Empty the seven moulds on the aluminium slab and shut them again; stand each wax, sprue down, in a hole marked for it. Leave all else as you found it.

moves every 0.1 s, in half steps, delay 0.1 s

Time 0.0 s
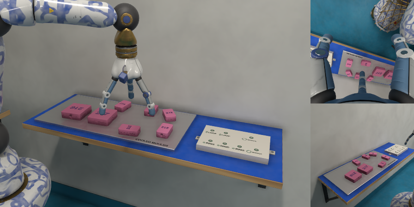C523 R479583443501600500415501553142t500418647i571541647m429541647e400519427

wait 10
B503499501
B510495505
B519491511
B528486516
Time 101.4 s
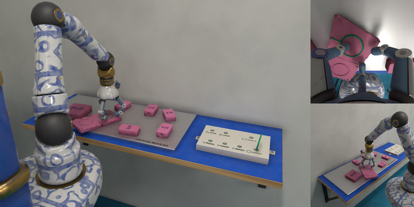C523 R450636534500600500561500421048t500460642i525515633m477514633e417525478

Rt500510494i490494499m505497499
R500502500t500508498i495497500m505497500
R500506500t500505499i496498500m503498500
R498508501t500505500
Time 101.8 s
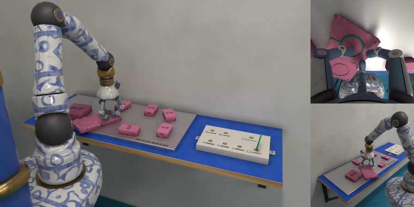C523 R450636534500600500561500421025t500473633i515508633m484509632e417525478

R498510501t500506500
R498512501t500506500
R500510500t500506500
R500510500t500503500
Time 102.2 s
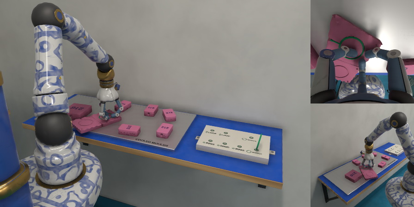C523 R449638534500600500562500421017t500480633i513508633m487507632e416526479

R500512500t500502499i496498498m504498498
R499512498t500501500i500499500m500500501
R500498500t500501500i498499499m501499499
Rt500503499i496498498m503498498
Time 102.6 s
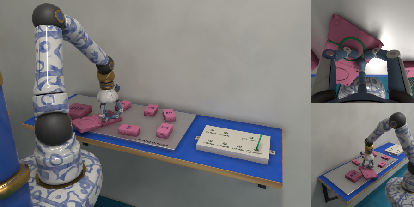C523 R449640534500600500562500421013t500484632i512507632m488507632e416526480

Rt500506497i493496495m507496495
hold
Ri497498498m504498498
Rt500502500
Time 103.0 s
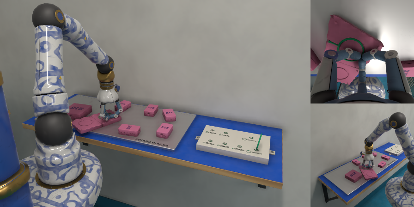C523 R449639534500600500562500421003t500489630i507504629m493504629e416526480

R499500498t500497503i503502504m497503504
Rt500501504i499500504m501501504
Rt500502502m501500503
R502502499t500504501i497499501m503498501
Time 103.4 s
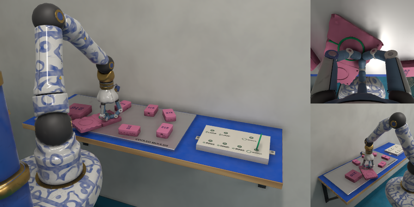C523 R449639534500600500562500421004t500488632i509505631m492505631e416526480

Rt500505500i496498501m504498501
R500498500t500502499i498500499m502499499
R500492500t500503497i496499497m503498497
R502484499t500505496i494498496m505497496
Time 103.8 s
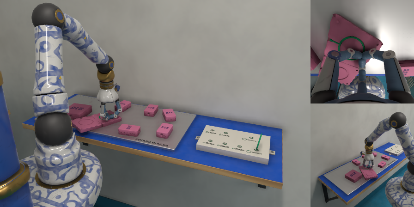C523 R449639534500600500562500421000t500491634i507503633m493503633e416526480

R502476499
R503482497t500504498
R505492491
R505506491
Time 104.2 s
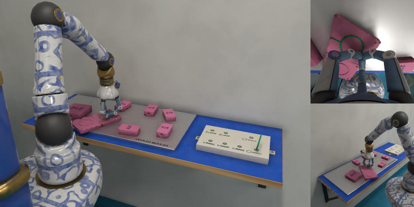C523 R450635533500600500562500421000t500492633i507503632m493503633e417525477

R504518494
R503522497
R501522497t500503498i496499498m504498498
R500514500
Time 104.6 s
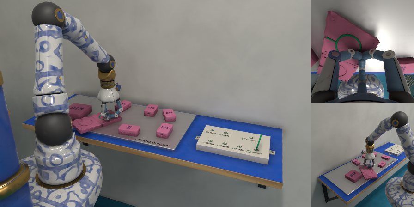C523 R451638532500600500562500421000t500492633i507503633m493503633e417525478

R500506500
R500504500t500503498i495498497m506497497
R500502500
R500500500
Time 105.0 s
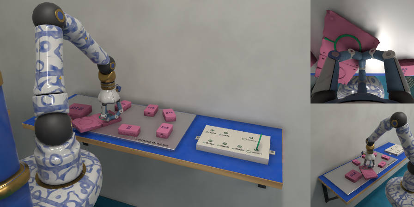C523 R451639532500600500562500421000t500492632i507503632m493503632e417526479

R500494500
R500486500t500504498
R500478500t500503498i496499498m504498498
R500468500
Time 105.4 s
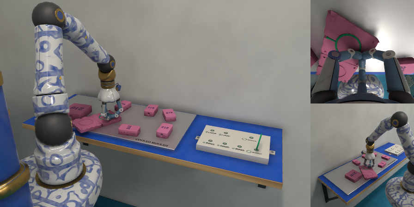C523 R451638532500600500562500421000t500492633i507503633m494503633e417525478

R500458500
R500464500
hold
hold
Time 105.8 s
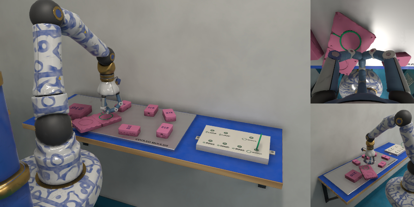C523 R451630532500600500562500421000t500492633i507503633m494503633e418523473

R500500500
hold
R499500503500502500500t500502498m503499498
R494502507t500499499i500501499m500501499
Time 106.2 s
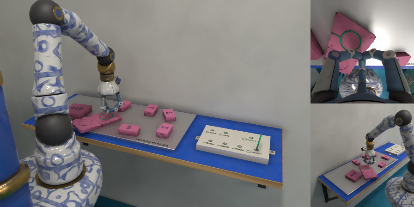C523 R451630532500600500561500421000t500492633i507503633m494503633e418523473

R492510507500502500500t500495500i504504500m495503500
R493528505t500494500i506504500m494504500
R496532501t500495500
R498518501
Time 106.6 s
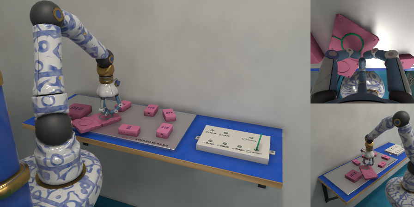C523 R449634533500600500560500420009t500487633i511506632m489506633e417524476

R500504500
hold
hold
R500502500
R500506500
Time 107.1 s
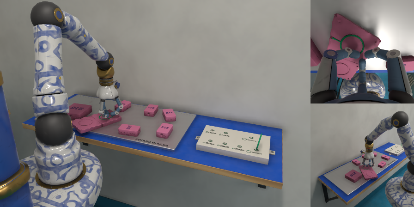C523 R449635533500600500560500420013t500485633i513507633m487507633e417525477

R502510499
R502510499
R500512500
R500512500
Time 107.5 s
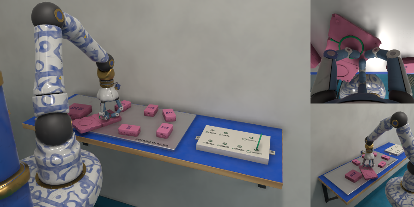C523 R450637533500600500560500420013t500485633i513507633m487507633e417525478

R500510500
R500510500
R499510498
R500500500
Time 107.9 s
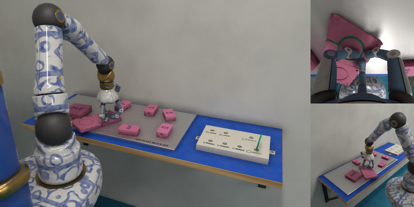C523 R449639533500600500560500420013t500485632i513507632m487508632e417526480

hold
Ri500501500
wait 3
Rt500501500i499499500m501499500
Rt500505500i496497500m504497500
hold
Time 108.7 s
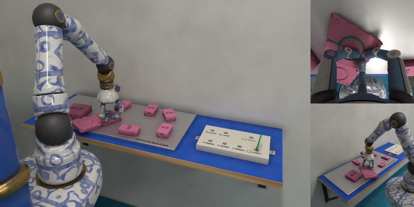C523 R449639534500600500560500420013t500485632i513508632m487508633e417526480

Rt500504500i496497500m504497500
Rt500504500i496498500m504498500
Rt500504500i496498500m504498500
R500502500t500500499i499499499m502499499
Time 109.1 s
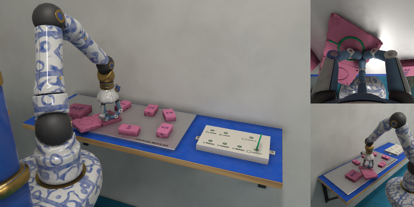C523 R449639533500600500560500420004t500490633i509505633m491505633e417526480

Rt500502497i496497496m504497496
hold
R500496500t500504498i496497497m504497497
R500488500
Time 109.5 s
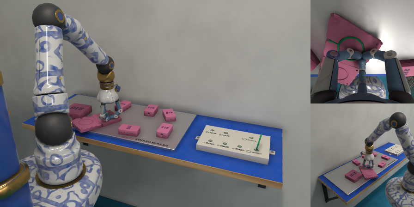C523 R449639533500600500560500420003t500490632i508505632m492505632e417526480

R499480498i497497498
R501476497
R505482496
R508496493
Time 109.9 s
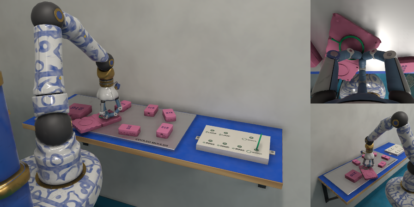C523 R450636533500600500560500420002t500490633i507505632m493505632e417525477

R505510491
R504518494
R503522497
R502520499
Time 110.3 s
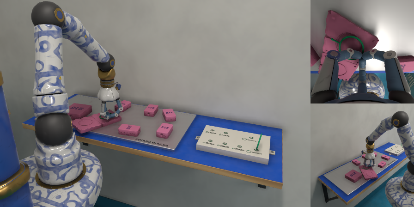C523 R451637532500600500560500420002t500490633i507505632m493505632e417525477

R500512500
Rt500505497i498496498m502496498
R500502500
R500500500
R500496500
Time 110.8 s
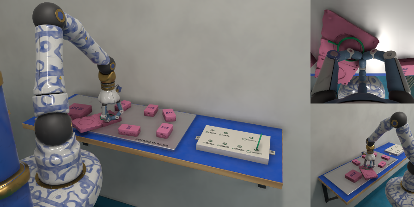C523 R451639532500600500560500420002t500490633i507505633m493505633e417525479

R500490500
R498484501
R498478501
R500466500
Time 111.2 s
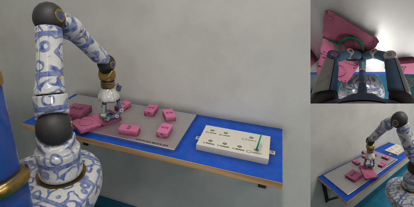C523 R451638532500600500560500420002t500490633i507505633m493505633e417525478

R502456499
R500468500
R500486500
hold
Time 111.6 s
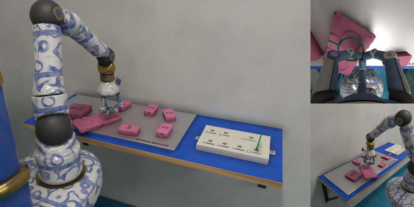C523 R451630532500600500560500420002t500490633i507505633m493505633e418523473

hold
hold
hold
R517474495499498498500
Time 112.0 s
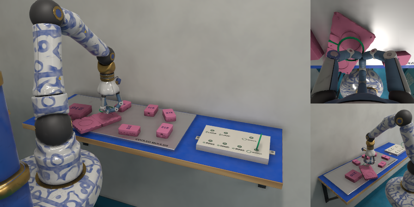C523 R451630532500600500560500420002t500490633i507505633m493505633e418523473

R541450488499498496500
R572444480494496491500
R597450475489494483500
R612458469485492478500
